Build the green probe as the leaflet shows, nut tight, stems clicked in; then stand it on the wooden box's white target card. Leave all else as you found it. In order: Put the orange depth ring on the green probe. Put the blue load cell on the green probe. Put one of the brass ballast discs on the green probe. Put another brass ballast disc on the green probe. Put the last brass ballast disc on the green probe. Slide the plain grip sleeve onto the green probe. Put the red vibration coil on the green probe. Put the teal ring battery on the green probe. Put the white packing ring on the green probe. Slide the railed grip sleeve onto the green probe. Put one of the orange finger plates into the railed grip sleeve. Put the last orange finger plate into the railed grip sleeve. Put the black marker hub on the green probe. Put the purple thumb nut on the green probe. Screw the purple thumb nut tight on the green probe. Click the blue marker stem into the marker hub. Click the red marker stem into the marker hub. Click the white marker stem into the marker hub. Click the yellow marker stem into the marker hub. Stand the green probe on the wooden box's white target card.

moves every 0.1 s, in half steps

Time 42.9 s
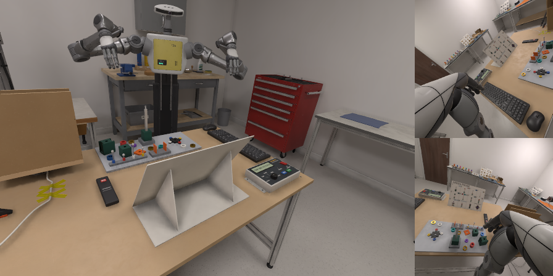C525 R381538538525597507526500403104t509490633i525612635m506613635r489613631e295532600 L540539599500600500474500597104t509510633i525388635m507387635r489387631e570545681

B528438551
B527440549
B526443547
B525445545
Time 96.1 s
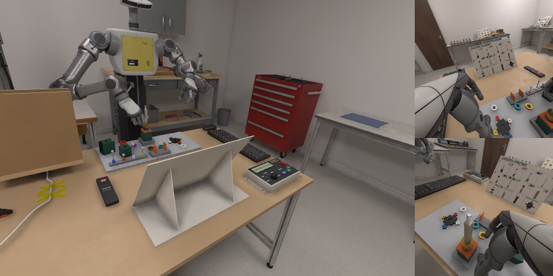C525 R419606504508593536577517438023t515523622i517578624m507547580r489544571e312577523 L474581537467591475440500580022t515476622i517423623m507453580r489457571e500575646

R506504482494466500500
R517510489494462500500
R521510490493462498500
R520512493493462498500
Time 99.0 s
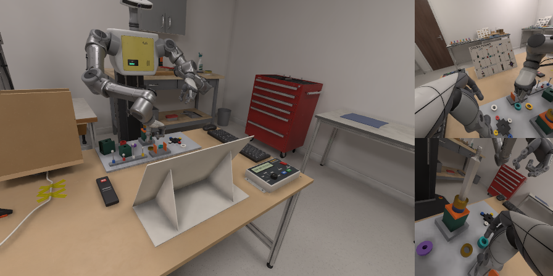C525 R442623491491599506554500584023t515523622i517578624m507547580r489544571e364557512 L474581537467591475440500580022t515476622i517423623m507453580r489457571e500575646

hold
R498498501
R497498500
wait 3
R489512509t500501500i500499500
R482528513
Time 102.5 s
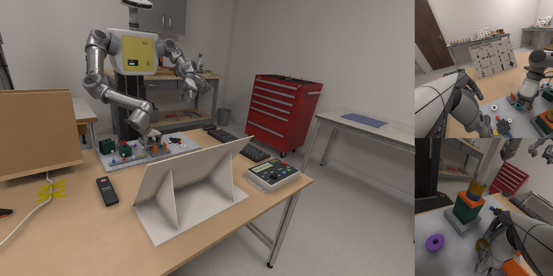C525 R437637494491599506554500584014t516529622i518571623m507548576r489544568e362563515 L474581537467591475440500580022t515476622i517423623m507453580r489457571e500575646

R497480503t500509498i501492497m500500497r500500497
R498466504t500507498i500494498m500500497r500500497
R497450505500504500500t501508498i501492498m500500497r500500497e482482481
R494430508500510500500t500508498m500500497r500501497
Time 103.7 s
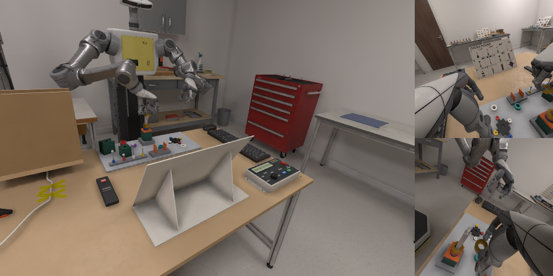C525 R432589503495600508587500550013t516531622i518570624m507549567r489547560e332554505 L474581537467591475440500580022t515476622i517423623m507453580r489457571e500575646

R483442527503538500500t500509497
R483458527503536500500t500509497
R483468527500536500500t500509497
R485474528500538500500t500509497
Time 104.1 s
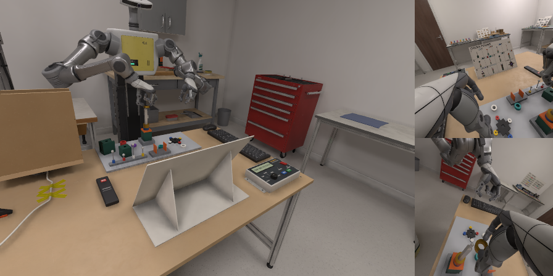C525 R429581508497600510597500525013t516531622i518570624m507549567r489547560e323554505 L474581537467591475440500580022t515476622i517423623m507453580r489457571e500575646

R486474527500536500500t500509497
R487484524500532500500t500509497
R489498517500524500500t500509498
R492506512500514500500t500508498
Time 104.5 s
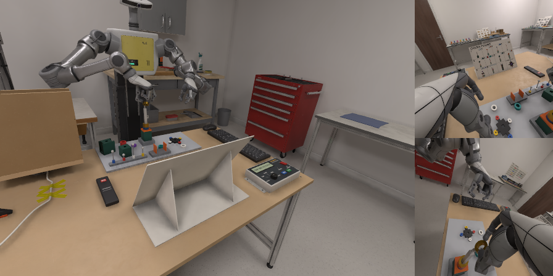C525 R426578512499599510600500506012t516531622i518570624m507549567r489547560e318555507 L474581537467591475440500580022t515476622i517423623m507453580r489457571e500575646

R498504507500506500500t500508498
Rt500506498i501493497
Rt500503499i501496499m500500501
Rt500503499m500500502r500499501
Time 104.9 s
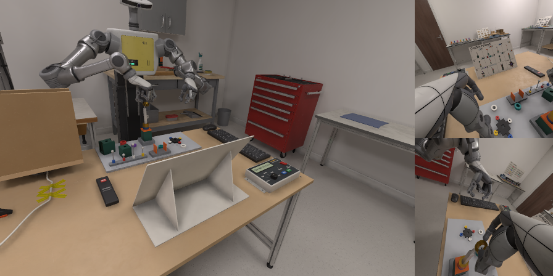C525 R426579512500599510600500503012t516531622i518570624m507549568r489547560e318556507 L474581537467591475440500580022t515476622i517423623m507453580r489457571e500575646

R498498501506502500500t500503499m500499503r500499502
R497498500514508501500t499503499
R496500498523512499500
R496500495529516497500
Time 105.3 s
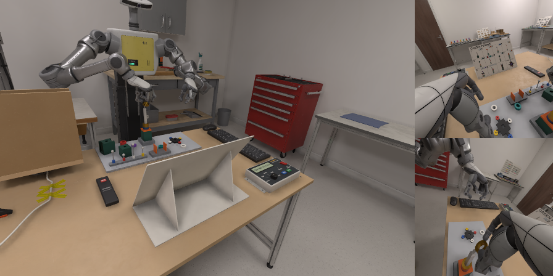C525 R426579512501598521600500497012t516531622i518570624m507548571r489546562e317557508 L474581537467591475440500580022t515476622i517423623m507453580r489457571e500575646

R495500494531520497500
R496498495534520497500t500504499i501494498
R496498495535520495500t500504499
R495500497533520493500t499504499
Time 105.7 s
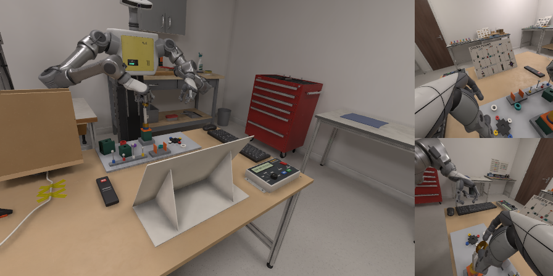C525 R426579512508590544599499483011t516531622i518569624m507548571r489546562e315560510 L474581537467591475440500580022t515476622i517423623m507453580r489457571e500575646

R493500495533520493500t499504499m500500499
R495500497535520492500t499505499m500501499r500500499
R495502497534520490500t499504499i500496498
R493502498532520489500t499504499i500495498r500499500
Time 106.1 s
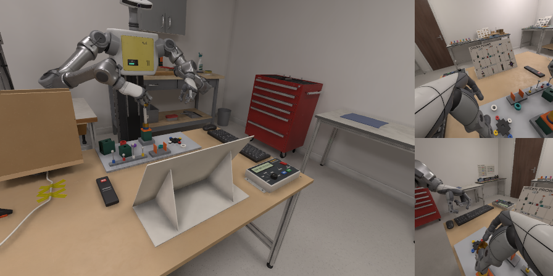C525 R425578511521576562595499469010t517532622i518568623m507548570r489546562e310565514 L474581537467591475440500580022t515476622i517423623m507453580r489457571e500575646

R494502500528518490500t499504499m500499502r500499502
R496502501524514491500t499504500
R497502503515508493500t499504500m500499502r500500502
Rt499503499m500500502
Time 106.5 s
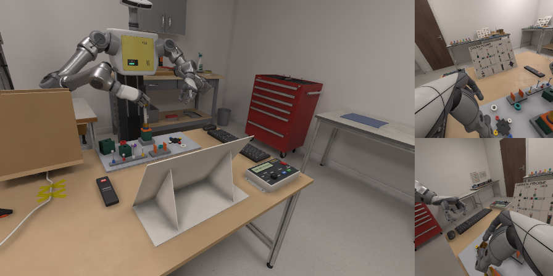C525 R425578511531565570592499461008t517533622i518568623m507547572r489545564e307569518 L474581537467591475440500580022t515476622i517423623m507453580r489457571e500575646

R501500504t499503499
R502500506500500500500t499503499
Rt499503499
Rt499503499
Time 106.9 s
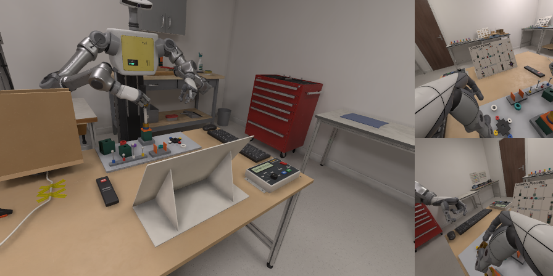C525 R425578511531564570592499460008t517533622i518568623m507548573r489545564e307570519 L474581537467591475440500580022t515476622i517423623m507453580r489457571e500575646

R500498503t499503499
R501496502t499503499
R504496499t499503499
R506496498t499503500
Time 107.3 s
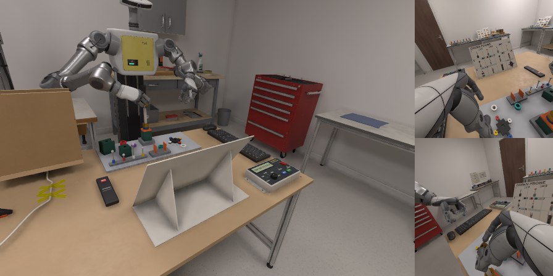C525 R426578510531565570592499461005t517535621i519564622m507548573r489545564e307569518 L474581537467591475440500580022t515476622i517423623m507453580r489457571e500575646

R503494497t500503500r500500501
R503494497t500503500i500497500r500500501
R502494499t500499501i500502502m500500507r500498507
Rt500502501i500499502
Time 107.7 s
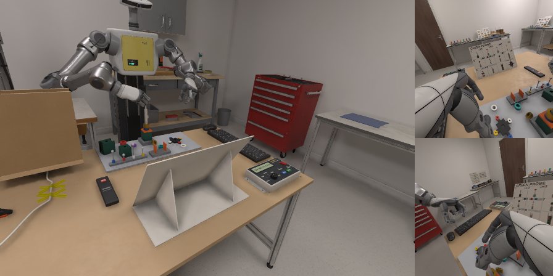C525 R426577510531565570592499461003t517537622i519564623m507547577r489544569e308569518 L474581537467591475440500580022t515476622i517423623m507453580r489457571e500575646

Rt500503501i500497501r500499505
hold
Rt501505500i501495500
Rt501505500i501495500
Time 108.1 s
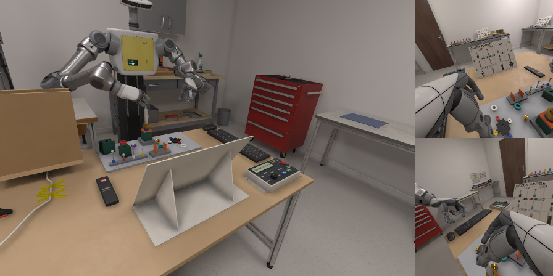C525 R426577510531565570592499461000t518541622i519559624m507547580r489543571e308569518 L474581537467591475440500580022t515476622i517423623m507453580r489457571e500575646

Rt501505500i501495500
Rt500502499i500498499
Rt501505498i501495497m500500499r500500498
Rt500504499i500496498m500500496r500500497
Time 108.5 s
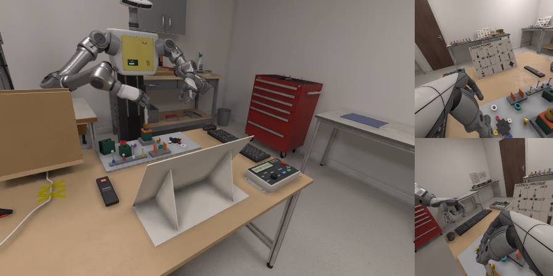C525 R426577510531565570592499461000t519544622i520557623m507548579r489543570e308569518 L474581537467591475440500580022t515476622i517423623m507453580r489457571e500575646

Rr500500497
Ri500497499m500500497r500500497
Rm500500497r500501497
hold
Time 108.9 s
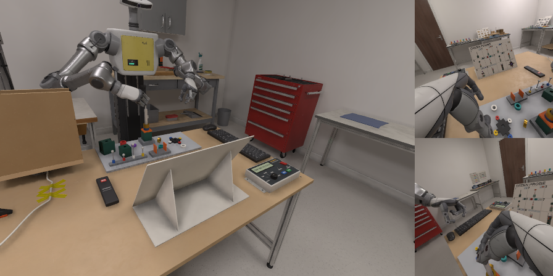C525 R426577510531565570592499461000t519544623i519557624m507548575r489544566e308569518 L474581537467591475440500580022t515476622i517423623m507453580r489457571e500575646

hold
Rt501503499
hold
Rt501502499i501498499
R492498496496504501500t500500499i500500499m500500501 L492508499500506500500
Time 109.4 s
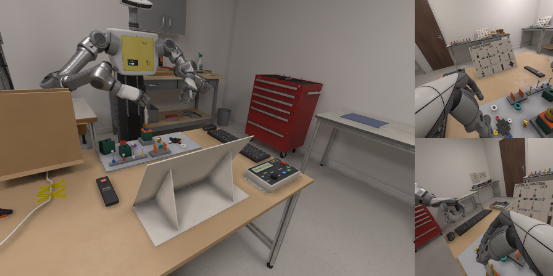C525 R426577510531565570592499460000t519544623i520557624m507548574r489544566e308569518 L474581537467591475440500580022t515476622i517423623m507453580r489457571e500575646

R480496485491510505500t499491500i499510500m499500502r500500502 L478526492500516497500
R465496474484516509500t497482500i498518500r500499505 L464544486502526496500
R456496466479520512500t497481500i497519500m500500502r500499505 L455556480503534495500
R451498463476522515500i498512500m500500502 L448564478503538495500
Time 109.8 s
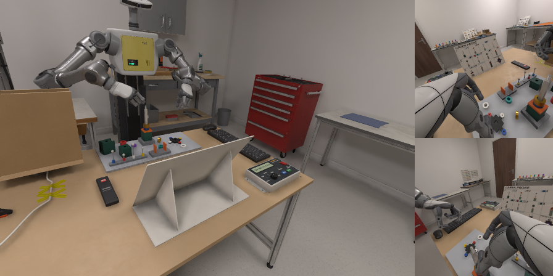C525 R419577503534575557587499450019t516526622i517575624m507548576r489543571e301566518 L466591534466593484457500590022t515476622i517423623m507453580r489457571e499576645

R451498463476524515500t499495500m500499504 L448566478502540493500
R451496463477524516500 L447566477501540492500
R451496463477524516500 L447566477501540492500
R452496462479524518500i500499500 L447566477499540493500
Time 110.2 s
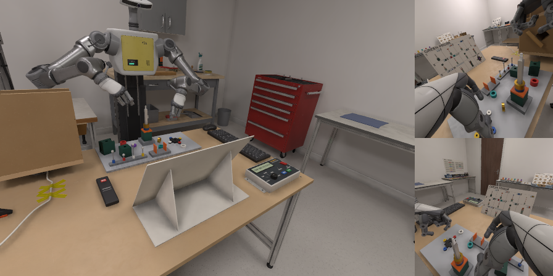C525 R410578495533585541578499438022t515524622i517578624m507547580r489543571e293561519 L456603529468595494481500598022t515476622i517423623m507453580r489457571e497576639

R452498462480524520500 L446566480500540494500
R455498462480524520500 L446564480499540493500
R456498464481524521500 L449564480498538494500
R461498470484520518500 L453556482498534494500
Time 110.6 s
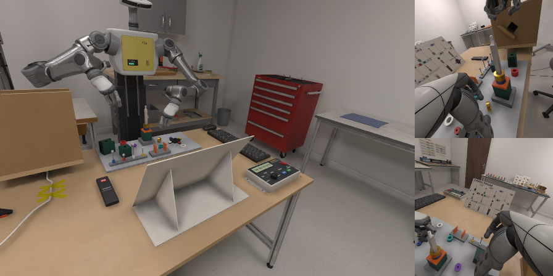C525 R399578485526594522565500424022t515524622i517577624m507547580r489543571e288557519 L445619525473596504512500599022t515476622i517423623m507453580r489457571e494576632

R468498475487516516500 L464546486499528496500
R480498485492510512500 L477528491497518497500
R493498495
hold
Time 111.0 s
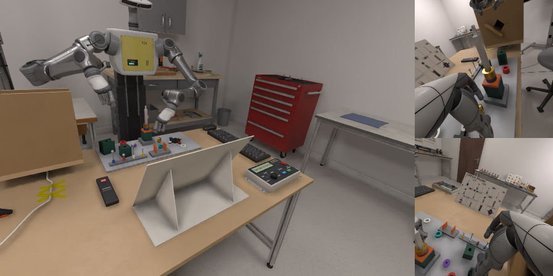C525 R395578481521597516560500420022t515524622i517577624m507547580r489543571e287555519 L440624523475597506523500597022t515476622i517423623m507453580r489457571e491576627

R501498504
hold
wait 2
R501500504
hold
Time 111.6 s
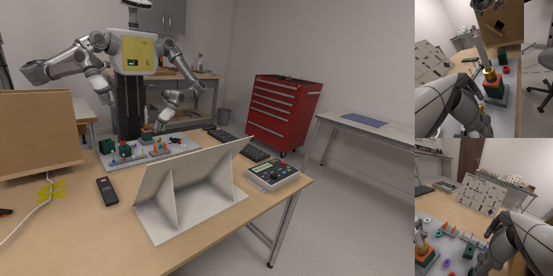C525 R395578482521597516560500420022t515524622i517577624m507547580r489543571e287555519 L440624523475597505523501597022t515476622i517423623m507453580r489457571e491576627

hold
L500500503
L500512503
L500526503
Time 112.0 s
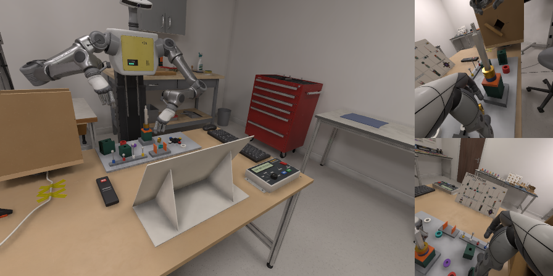C525 R395578482521597516560500420022t515524622i517577624m507547580r489543571e287555519 L440626523475597505523501597022t515476622i517423623m507453580r489457571e491577627

L501534504
L503532503502500499500
L506524500
L508516501500500500500
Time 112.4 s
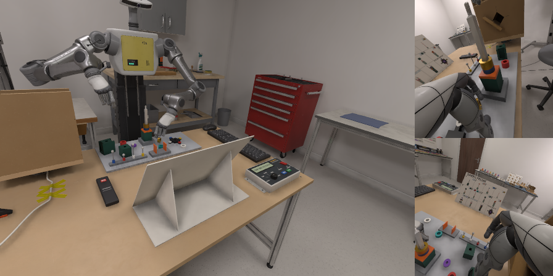C525 R395578482521597516560500420022t515524622i517577624m507547580r489543571e287555519 L441631523475597506523499597022t515476622i517423623m507453580r489457571e489578627

L513508500
L514502498
L516496497
L516496497
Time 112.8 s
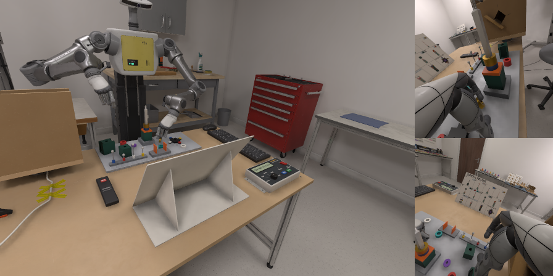C525 R395578482521597516560500420022t515524622i517577624m507547580r489543571e287555519 L444633522475597506523500597022t515476622i517423623m507453580r489457571e490578627

L514488498
L513478500500498500500
L512474498500492503500
L513476497500486503500
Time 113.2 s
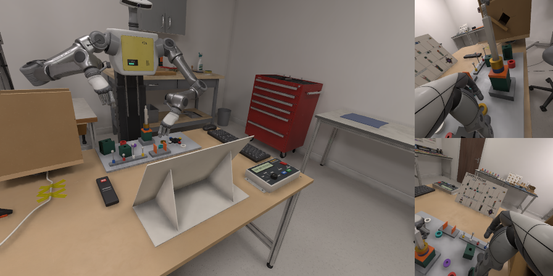C525 R395578482521597516560500420022t515524622i517577624m507547580r489543571e287555519 L446629521474596506521500598022t515476622i517423623m507453580r489457571e491576627

L513480494501476504500
L516484491501468507500
L517488489499464508500
L519490489499464508500e481522508
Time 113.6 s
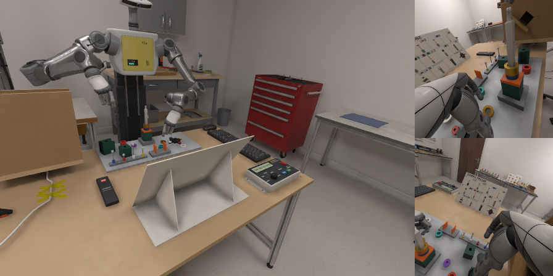C525 R395578482521597516560500420022t515524622i517577624m507547580r489543571e287555519 L450626519468595499497500600022t515476622i517423623m507453580r489457571e489580630

L517488489499464508500
L515488490498464507500
L512490493498470507500
L509494495498478504500
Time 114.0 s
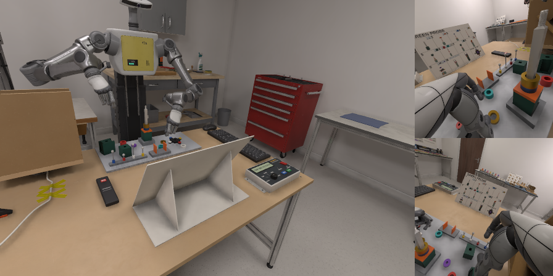C525 R395578482521597516560500420022t515524622i517577624m507547580r489543571e287555519 L453624516464593491475500597022t515476622i517423623m507453580r489457571e484585632

L506496498498488501500
hold
hold
hold
L500498503500506500500
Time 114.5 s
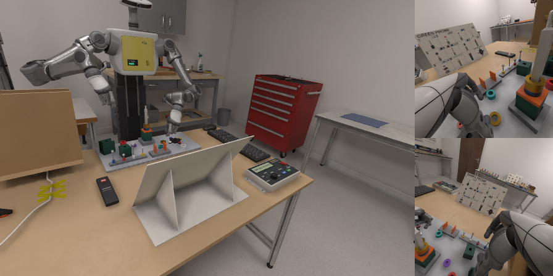C525 R395578482521597516560500420022t515524622i517577624m507547580r489543571e287555519 L453624516464593489471500596022t515476622i517423623m507453580r489457571e483586632

L501496504500512500500
L504496505500516500500
L504498505498518501500
L503498503498518501500
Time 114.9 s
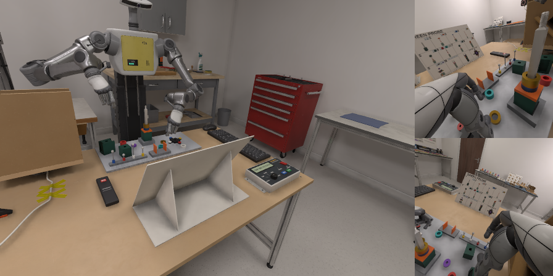C525 R395578482521597516560500420022t515524622i517577624m507547580r489543571e287555519 L453624516464593493479500598022t515476622i517423623m507453580r489457571e486583631

L503498503500514500500
L503496503500508500500
hold
hold
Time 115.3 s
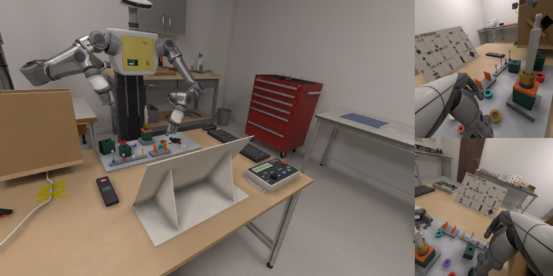C525 R395578482521597516560500420022t515524622i517577624m507547580r489543571e287555519 L454623516463593495488500599022t515476622i517423623m507453580r489457571e489581631

hold
L491514502
L481530503
L476538502
L479536500
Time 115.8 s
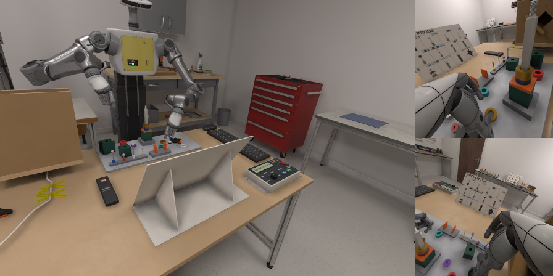C525 R395578482521597516560500420022t515524622i517577624m507547580r489543571e287555519 L451628516463593496488500599022t515476622i517423623m507453580r489457571e486583631

L484534500
L491530502
L497528503
L500524503
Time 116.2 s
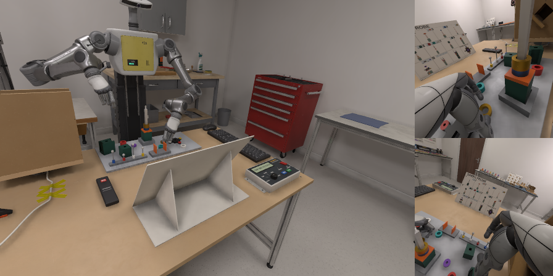C525 R395578482521597516560500420022t515524622i517577624m507547580r489543571e287555519 L449635516463593496488500599022t515476622i517423623m507453580r489457571e482586630

L500514503
hold
hold
hold
Lt501496500i501503500
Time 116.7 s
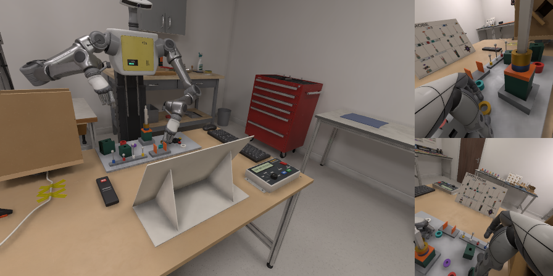C525 R395578482521597516560500420022t515524622i517577624m507547580r489543571e287555519 L449637516463593495488500599022t515476622i517423623m507453580r489457571e481586631

Lt501495500i501505500
Lt501495500
Lt501495500i500505500
Lt500500499i500502500
Lt500497499i500503499
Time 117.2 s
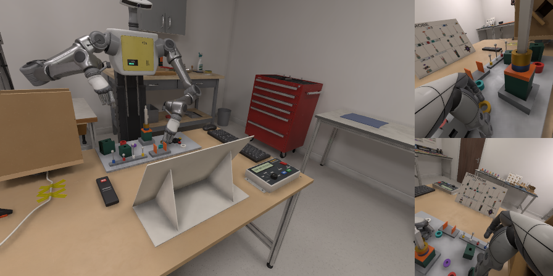C525 R395578482521597516560500420022t515524622i517577624m507547580r489543571e287555519 L449637516463593495488500599016t516472622i518427624m507453580r489457571e481586631

Lt500493498i501506497m500500497r500500497
Lt501490498i502508497
L500492503t500491498i501508497m500500496r500500497
L500482503t500491498m500500497r500500497
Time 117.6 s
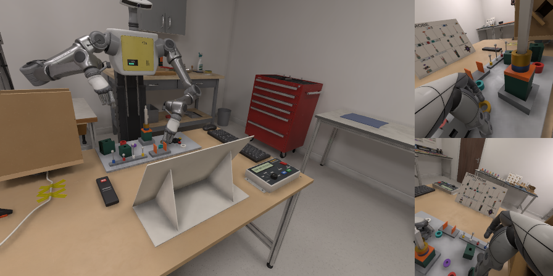C525 R395578482521597516560500420022t515524622i517577624m507547580r489543571e287555519 L449637516463593495488500599014t516470622i518428623m507453576r489457568e481586631

L498466501t500491498i501509497m500500497r500500497
L497450500t500491498m500500497r500500497
L492432499500498500500t500492498m500500497r500499497e518482490
L483414499500494500500t500493498i501507498m500500497r500499497e514482486
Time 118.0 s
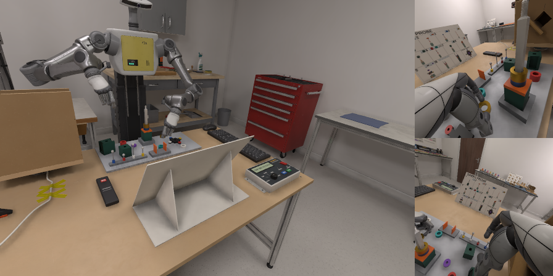C525 R395578482521597516560500420022t515524622i517577624m507547580r489543571e287555519 L447626516463593495486500599014t516470622i518428623m507453572r489456564e484584630

L476402499500490500500t500494498i501506498m500500497r500499497e507484481
L473396499500488500500t500493498i501507498m500500497
L472394498500488500500t500492498i501508498m500499497r500499498
L472392498500488500500t500491498i501509497
